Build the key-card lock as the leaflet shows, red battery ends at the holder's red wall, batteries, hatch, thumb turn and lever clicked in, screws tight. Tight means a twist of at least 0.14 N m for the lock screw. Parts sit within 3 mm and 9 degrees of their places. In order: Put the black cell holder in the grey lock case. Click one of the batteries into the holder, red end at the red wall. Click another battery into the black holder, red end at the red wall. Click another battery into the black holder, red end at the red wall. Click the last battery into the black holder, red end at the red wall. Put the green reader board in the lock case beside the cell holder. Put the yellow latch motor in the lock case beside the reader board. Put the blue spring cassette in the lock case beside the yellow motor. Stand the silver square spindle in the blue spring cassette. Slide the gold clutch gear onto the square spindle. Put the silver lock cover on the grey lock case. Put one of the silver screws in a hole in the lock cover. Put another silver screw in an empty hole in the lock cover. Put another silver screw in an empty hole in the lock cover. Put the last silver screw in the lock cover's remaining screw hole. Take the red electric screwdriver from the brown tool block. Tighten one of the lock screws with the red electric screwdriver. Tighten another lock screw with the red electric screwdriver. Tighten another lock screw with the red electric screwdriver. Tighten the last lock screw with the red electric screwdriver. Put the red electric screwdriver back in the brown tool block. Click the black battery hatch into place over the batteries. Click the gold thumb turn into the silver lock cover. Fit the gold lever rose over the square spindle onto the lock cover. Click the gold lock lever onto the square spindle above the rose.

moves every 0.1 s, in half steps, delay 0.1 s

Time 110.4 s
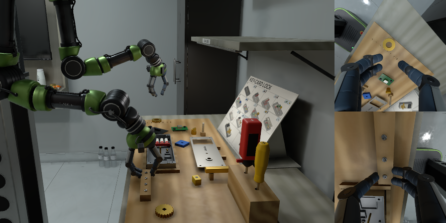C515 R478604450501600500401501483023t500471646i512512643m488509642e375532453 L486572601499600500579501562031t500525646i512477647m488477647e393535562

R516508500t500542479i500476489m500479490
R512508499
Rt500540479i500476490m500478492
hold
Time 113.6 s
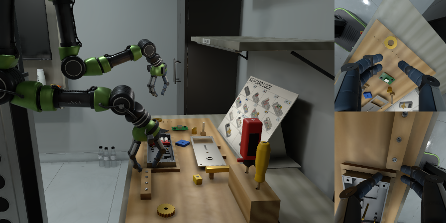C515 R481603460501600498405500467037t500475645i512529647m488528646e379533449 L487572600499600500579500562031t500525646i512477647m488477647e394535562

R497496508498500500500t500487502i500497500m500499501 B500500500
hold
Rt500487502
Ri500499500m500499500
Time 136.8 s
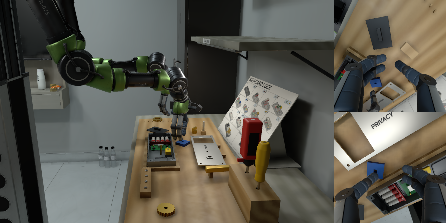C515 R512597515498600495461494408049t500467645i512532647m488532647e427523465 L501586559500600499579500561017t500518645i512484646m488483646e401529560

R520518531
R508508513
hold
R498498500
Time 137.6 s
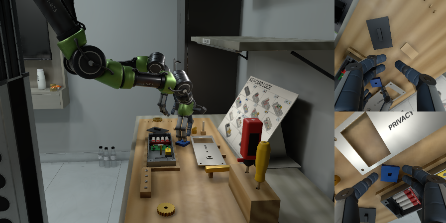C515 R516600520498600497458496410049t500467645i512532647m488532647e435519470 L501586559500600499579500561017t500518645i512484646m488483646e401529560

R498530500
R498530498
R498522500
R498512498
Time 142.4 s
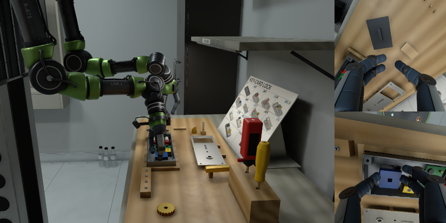C515 R489602480500600502472498596040t500472646i512532647m488526648e409529457 L501586559500600499579500561017t500518645i512484646m488483646e401529560

R498498500
hold
hold
R498500498502500498500
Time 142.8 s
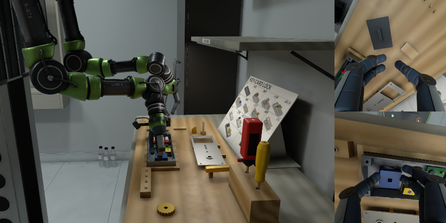C515 R489602480499600501472499596040t500472646i512532647m488526648e409529457 L500586559500600499579500561017t500518645i512484646m488483646e401529560

R498502496504500497500
R498504496
R498506498
R498508500
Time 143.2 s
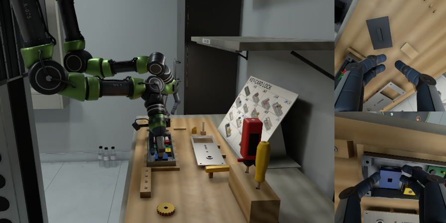C515 R489603479501600503472497596040t500472646i512532647m488526648e408529457 L501586559500600499579500561017t500518645i512484646m488483646e401529560

R498510500
R498510500
R498508500
hold
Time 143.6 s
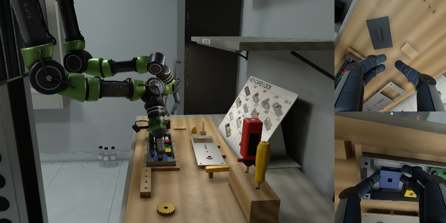C515 R489605479501600503472497596040t500472646i512532647m488526648e409529457 L501586559500600499579500561017t500518645i512484646m488483646e401529560

Rt500501499m500491497
Rm500488495
Rt500502499m500486495
R498502500t500506498m500482494
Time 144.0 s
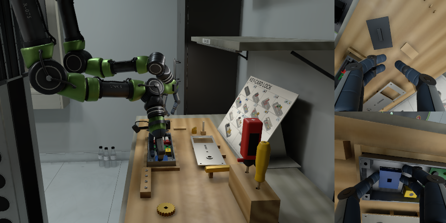C515 R489605480501600504472497596042t500470646i512532647m488525647e409529457 L501586559500600499579500561017t500518645i512484646m488483646e401529560

Rt500506499m500486496
R498500498t500502500m500496499
R498498498t500499500i500501500m500502500
R498496498t500498500i500503500m500503500
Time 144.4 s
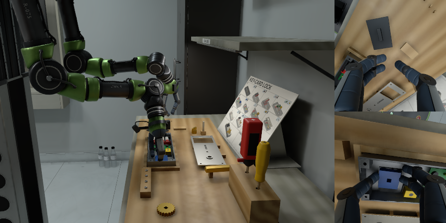C515 R489605480501600503472497596043t500469646i512532647m488525646e409529457 L501586559500600499579500561017t500518645i512484646m488483646e401529560

R498492498t500497500i500504500m500504500
R498482500t500496500i500505500m500504500
R498474500i500501500
R498468500i500499500m500506500
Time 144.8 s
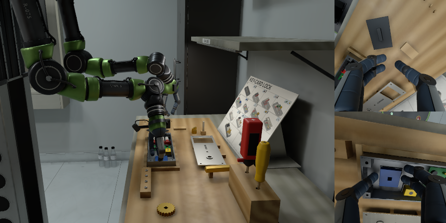C515 R489603479501600503472497596050t500466646i512536647m488530647e408529457 L501586559500600499579500561017t500518645i512484646m488483646e401529560

R496468500m500504500
R498478500
R498488500
hold
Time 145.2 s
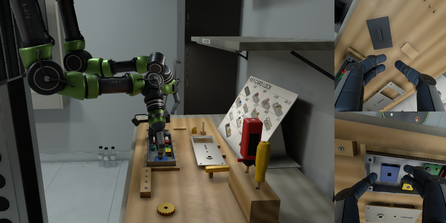C515 R489599479501600503472497596053t500465646i512535647m488534647e407529456 L501586559500600499579500561017t500518645i512484646m488483646e401529560

hold
hold
R502488464500512500500 L519498494t500498499i500501500m500501500
R505478424500522500500 L544498489502498502500t500493498i500504499m500504499
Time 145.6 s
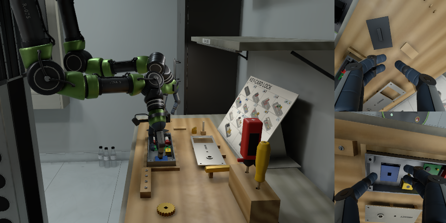C515 R489598479501600503472497596053t500465646i512535647m488534647e407529456 L501586559500600499579500561017t500518645i512484646m488483646e401529560

R511474380498534502500 L569498482t500498500i500501500m500501500
R513480359498540502500 L583498478502498504500t500493497i500505498m500505498
R515484345498544502500 L592498475t500503501i500499501m500499501
R514488338498546502500 L598496476500498504500i500498501
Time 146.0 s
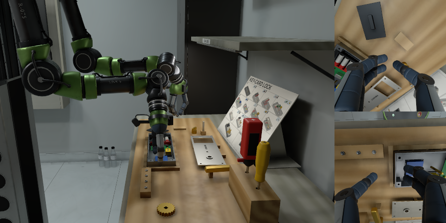C515 R492594456501600503495497600053t500465646i512535647m488534647e407529453 L515586556498600500578502562008t500512643i512487645m488487645e416526557

R514488338498546502500 L598498476
R512488338496544502500i500499500 L593498477500498504500t500502501
R511488344496544502500 L581502480
R510488350496542502500 L571504482
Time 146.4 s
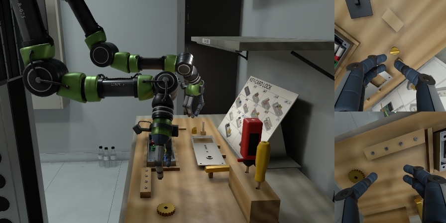C515 R495593428500600502522498598053t500465646i512535647m488534647e412528450 L531586552495600500578504563015t500517645i512484647m488485647e435518554

R510488368496538500500 L552508486500500500500
R509490392496530500500 L537512490500500500500
R504492432496518500500 L519510496
L506504499
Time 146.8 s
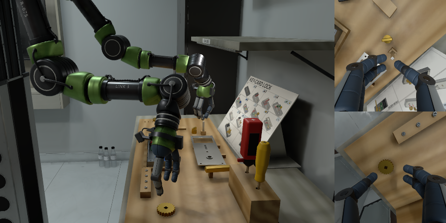C515 R496591410500600501540499592052t500465646i512534647m488534647e418527446 L539588550494600500578504563015t500517645i512484647m488485647e444513553

hold
hold
R498498504500500500500
hold
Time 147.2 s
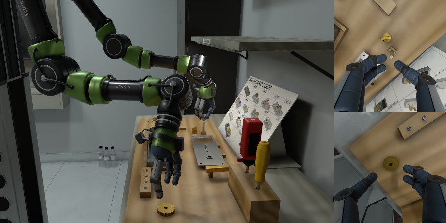C515 R497591407500600500541500591052t500465646i512534647m488534647e420526445 L539588550495600500578504563015t500517645i512484647m488485647e445512552

hold
L502512502500498500500
L502526504500496500500
L502536504
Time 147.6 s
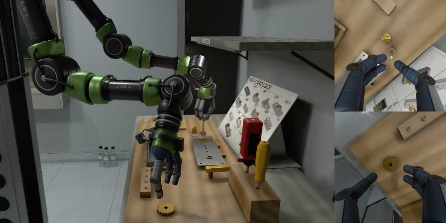C515 R497591407500600500541500591052t500465646i512534647m488534647e420526445 L540589550495600500577504563015t500517645i512484647m488485647e445512552

L498534504500496500500
L498524502
L498514502
hold
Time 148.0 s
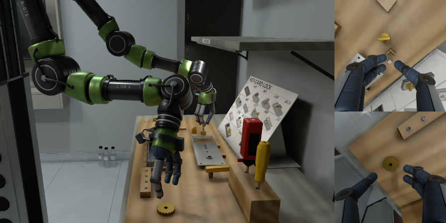C515 R497591408500600500541500591052t500465646i512534647m488534647e420526445 L540595550494600500576504565015t500517645i512484647m488485647e449509552

L498502500
hold
hold
hold
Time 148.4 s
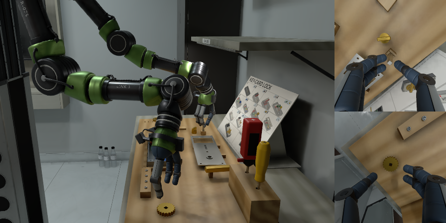C515 R497591407500600500541500591052t500465646i512534647m488534647e420526445 L540596550494600500576504565015t500517645i512484647m488485647e450508552

hold
hold
L496496502
L496496503
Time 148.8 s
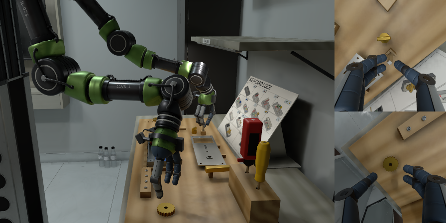C515 R497591408500600500541500591052t500465646i512534647m488534647e420526445 L540596550494600500576504565015t500517645i512484647m488485647e450508552

hold
hold
hold
Lt500496500i500504500m500504500
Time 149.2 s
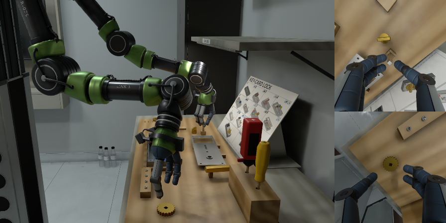C515 R497591408500600500541500591052t500465646i512534647m488534647e420526445 L540596550495600500576504565015t500517645i512484647m488485647e449509552

Lt500495500i500505500m500505500
Li500505500m500505500
Lt500495500i500505500m500505500
Lt500495500i500505500m500505500
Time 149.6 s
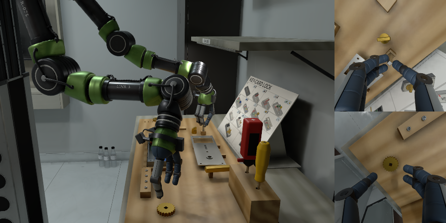C515 R497591407500600500541500591052t500465646i512534647m488534647e420526445 L540596550494600500576504565006t500512645i512489647m488489647e449509552

Lt500495500i500505500m500505500
Lt500499499i500501499m500501499
Lt500494497i500506497m500504498
Lt500488494i500511495m500508496
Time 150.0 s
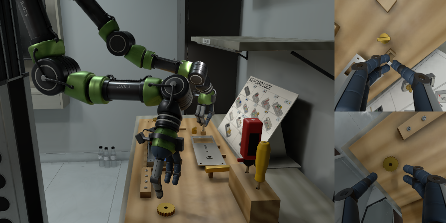C515 R497591408500600500541500591052t500465646i512534647m488534647e420526445 L540596550494600500576504565001t500510646i512490647m488493646e449509552

Lt500485492i500514494m500511495
hold
Li500516493
Lt500488494m500506497
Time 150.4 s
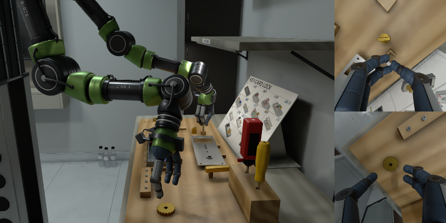C515 R497591408500600500541500591052t500465646i512534647m488534647e420526445 L540596550494600500576504565000t500506644i512490647m488499644e449509552

hold
hold
L496460498
L489426489
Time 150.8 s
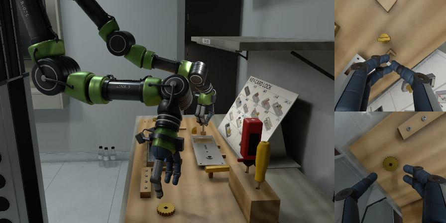C515 R497591408500600500541500591052t500465646i512534647m488534647e420526445 L540596550494600500576504565000t500506644i512490647m488499644e449509552

L467410454
L441422418498500500500
L421448388496500502500
L411470372
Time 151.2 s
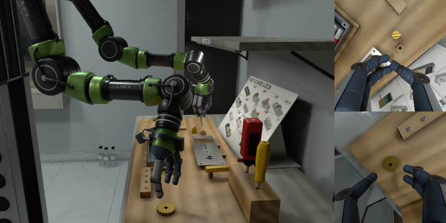C515 R497591408500600500541500591052t500465646i512534647m488534647e420526445 L534582541495600499576504565000t500506644i512490647m488499644e441514550

L408488366496500502500
L408496364496500502500
L410498366494498501500
L409500368t500489495i500517492
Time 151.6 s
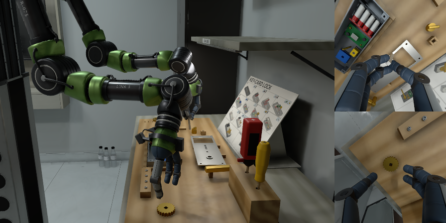C515 R497591407500600500541500591052t500465646i512534647m488534647e420526445 L517580515495600497576506565000t500506644i512490647m488499644e428520543

L407502368494498501500
L407506368
L411514372496500502500
L420524383496500502500
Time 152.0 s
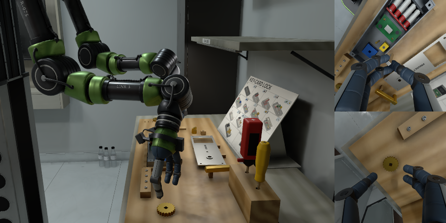C515 R497591407500600500541500591052t500465646i512534647m488534647e420526445 L504580494495600494575508566000t500506644i512491647m488499644e424520538

L440544414
L462560449
L482550480
hold
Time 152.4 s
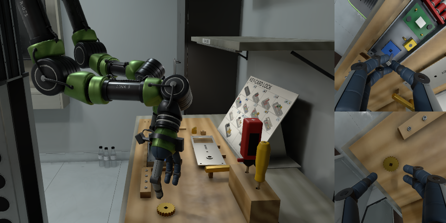C515 R497591407500600500541500591052t500465646i512534647m488534647e420526445 L494589479494600493575509566000t500506644i512491647m488499644e422519531

hold
R498498502 L498498502498500500500
hold
L498498502500500502500
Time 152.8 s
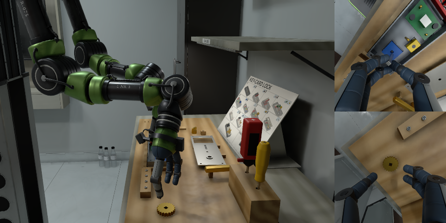C515 R497591407500600500541500591052t500465646i512534647m488534647e420526445 L494590479494600492575509565000t500506644i512491647m488499644e422519531

L502498504503496510500
L503500504506494521500
L503500504506496519500
hold
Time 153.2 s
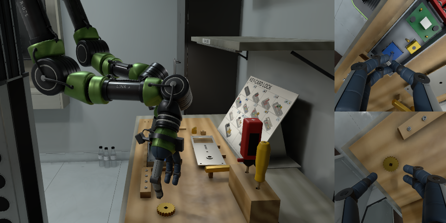C515 R497591407500600500541500591052t500465646i512534647m488534647e420526445 L494590479487599494573514567000t500506644i512491647m488499644e425517529

L498504502t500490495i500518491
L498506502
L498508502
L498508502
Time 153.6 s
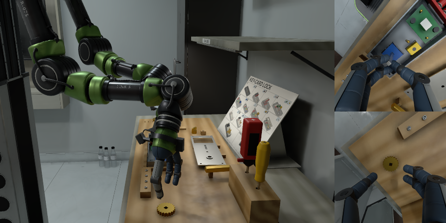C515 R497591407500600500541500591052t500465646i512534647m488534647e420526445 L494592480484599495572515567000t500507644i512491646m488499644e428515528

L498510502
L498510502
L498510502
L498508502
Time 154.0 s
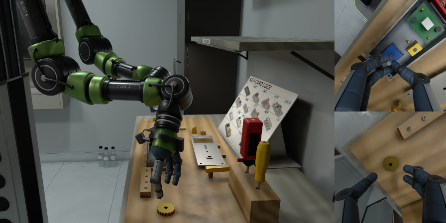C515 R497591407500600500541500591052t500465646i512534647m488534647e420526445 L494593480484599495572515567000t500507644i512491646m488499644e428515527

hold
L498502502
hold
hold
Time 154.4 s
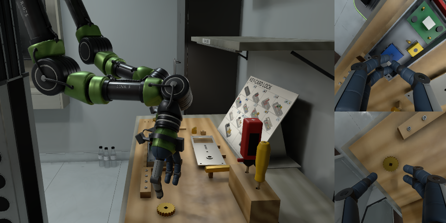C515 R497591407500600500541500591052t500465646i512534647m488534647e420526445 L494595479484599495572515567000t500507644i512491646m488499644e428515527

hold
Lt500495498i500509496m500503499
Lt500500501i500501500m500501500
Lt500501500i500499500m500498500
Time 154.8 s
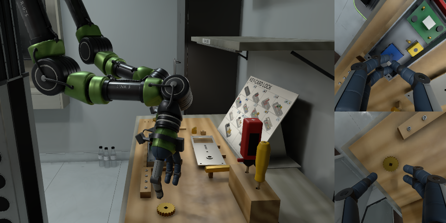C515 R497591407500600500541500591052t500465646i512534647m488534647e420526445 L494595479484599495572515567000t500507644i512491647m488499644e428515527

Lt500502500i500497500m500497500
Lt500503499i500497499m500496500
Lt500507500i500495499m500491501
Lt500507501m500490502
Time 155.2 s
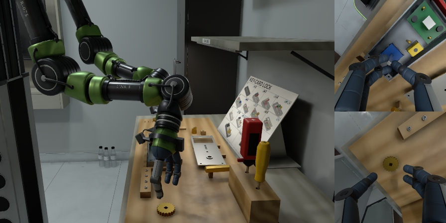C515 R497591407500600500541500591052t500465646i512534647m488534647e420526445 L494595479484599495572515567001t500510644i512487647m488496644e428515527

Li500497500m500491502
Lm500494502
Lm500496501
L498496502
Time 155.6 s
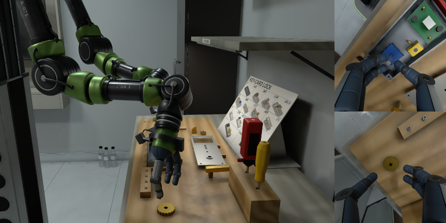C515 R497591407500600500541500591052t500465646i512534647m488534647e420526445 L494595479484599495572515567014t500516645i512484646m488486646e428515527

L498494502
L498488504
L498482504
L498476504
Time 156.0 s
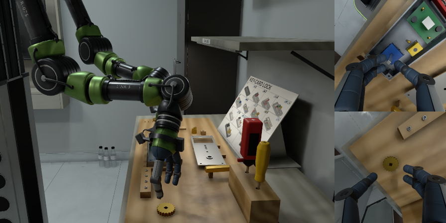C515 R497591407500600500541500591052t500465646i512534647m488534647e420526445 L494594480484599495572515567015t500516645i512484646m488485647e428515527

L498472502
L498476502
L498484502
hold
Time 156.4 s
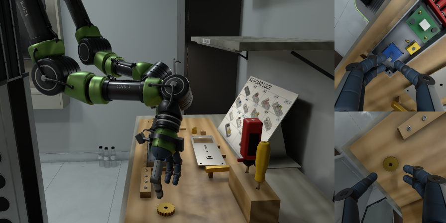C515 R497591407500600500541500591052t500465646i512534647m488534647e420526445 L494589480484599495572515567015t500516645i512484646m488485647e427516528

hold
L498498502
hold
R498500502498514496500t500498500i500502500m500502500 L505494505500504500500t500509500i500491500m500491500
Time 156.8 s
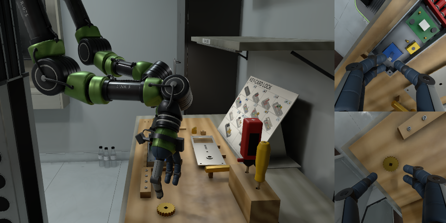C515 R497591407500600500541500591052t500465646i512534647m488534647e420526445 L494589480484599495572515567015t500516645i512484646m488485647e427516528

R498502502495540489500 L521488511498510498500t500518500i500483500m500483500
R496506502496570481500 L538482519498518496500t500525500i500476500m500475500
R496510503497592475500 L550478522497524492500t500527500i500473500m500472500
R496512503499604472500 L557474525499530492500t500520500i500479500
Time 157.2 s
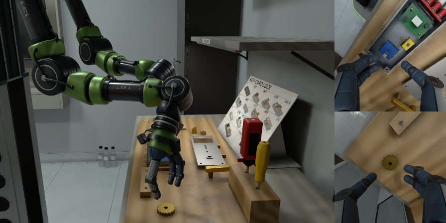C515 R497592407507600498563497577056t500463646i512536647m488535646e421526445 L498587481485599496577514562051t500535646i512467647m488467647e428516529

R496512503504608468500 L563472528497534490500
R496512502508610469500 L567470530497536490500
R496512502514610469500 L569470533497536490500i500498500
R496512502519610474500 L569468531499536490500
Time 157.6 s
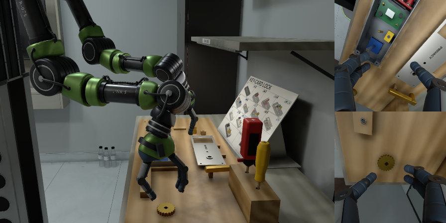C515 R497595408522597491595481524056t500463646i512536647m488535646e420526444 L510583486490599497588511545083t500551646i512450647m488451647e430515531

R496512502523612477500 L571466531499536490500
R498512502528612485500 L569468531501536492500
R500514502531612494500 L565472530501536492500
R502512500532608504500 L559474527501532492500
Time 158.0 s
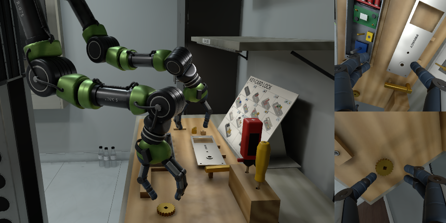C515 R497597408526596488582472450056t500463646i512536647m488535646e419526441 L524577492494600499597506522083t500551646i512450647m488451647e436513534

R500510500533602514500 L553476525499528492500
R500508500529590524500 L548478522499524494500
R500506500524574531500 L540480521501522494500
R502502500519552528500 L530484516500518496500
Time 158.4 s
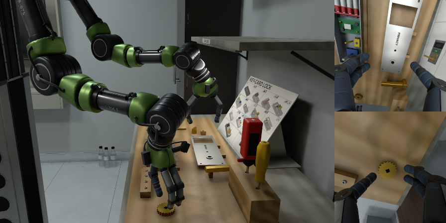C515 R497599408511599494547489413056t500463646i512536647m488535646e423525437 L532574495498600500600502508083t500551646i512450647m488451647e439512535

L517490510500510496500
R498498502505510507500
hold
R496498503500500500500
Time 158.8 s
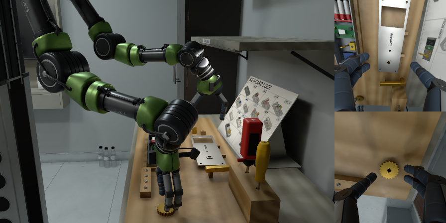C515 R497600407500600499532499405056t500463646i512536647m488535646e429522433 L536572497500600500600500502083t500551646i512450647m488451647e441511536

hold
hold
hold
R500498502
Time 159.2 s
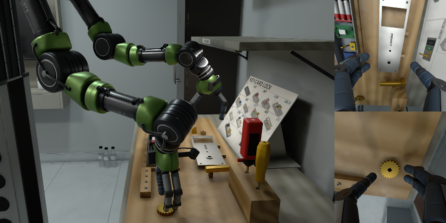C515 R497600408500600499532499405056t500463646i512536647m488535646e429522433 L535572497500600500600500502083t500551646i512450647m488451647e440511536

R500498504
hold
hold
hold
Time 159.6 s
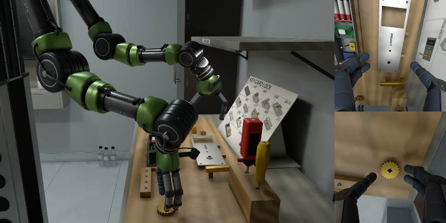C515 R497600408500600499532499405056t500463646i512536647m488535646e429522433 L535572497500600500600500502083t500551646i512450647m488451647e440511536

hold
R496510502
R494522501
R494530501
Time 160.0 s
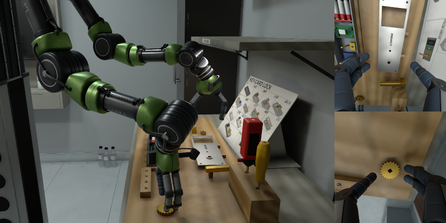C515 R497601408500600499532499405056t500463646i512536647m488535646e429522433 L535572497500600500600500502083t500551646i512450647m488451647e440511536

R496528502
R498520502
R498512502
hold
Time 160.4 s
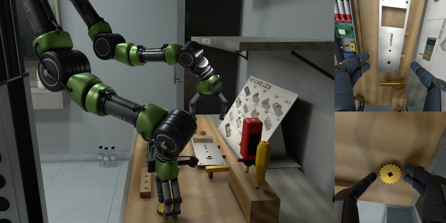C515 R497606408500600499532499405056t500463646i512536647m488535646e431521432 L535572497500600500600500502083t500551646i512450647m488451647e440511536

hold
R498500502
hold
hold
